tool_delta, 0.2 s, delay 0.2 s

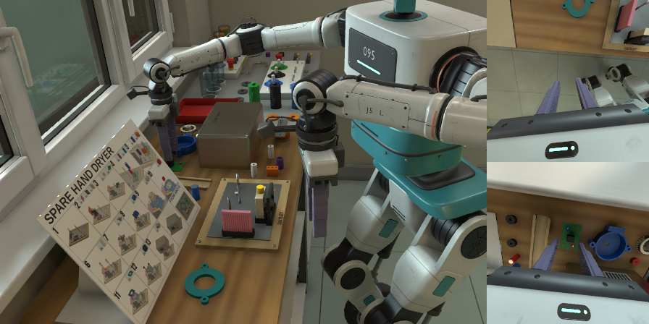R -274 708 1328, 1 100 -1, 20 0 98, 52. L 95 566 747, 0 100 0, -4 0 100, 40. Base. Camera 764, -4 50 87, 100 8 0

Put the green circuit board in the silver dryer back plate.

R510506504500501501500 L500500500 B500500500
